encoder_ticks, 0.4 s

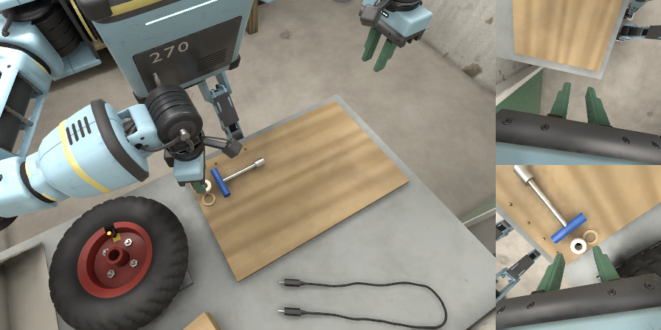R joints 106 36 -84 126 85 -94 24, 376 -116 80, 0 1 -100, 91 -42 0, 47. L joints 133 67 -87 126 106 -101 -30, 381 299 212, 1 0 -100, -100 1 -1, 26. Torso joints 421. Base. Camera 675 -144 620, -44 21 -87, 48 87 -3
3255,2461,1098,3486,3012,974,2324,47,3556,2811,1056,3485,3258,898,1711,26,421,0,0,2048

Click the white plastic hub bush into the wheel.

3253,2461,1096,3485,3007,977,2325,47,3556,2811,1056,3485,3258,899,1711,26,421,0,0,2048
